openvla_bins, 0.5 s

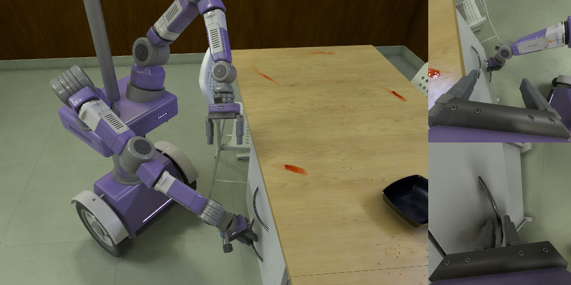R 132 348 1211, 64 55 54, -76 53 37, 22. L 35 -5 1108, 1 100 2, -90 0 43, 94. Camera 1512, 0 -76 -65

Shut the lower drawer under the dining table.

110 110 111 128 128 128 60 128 128 128 128 128 128 255
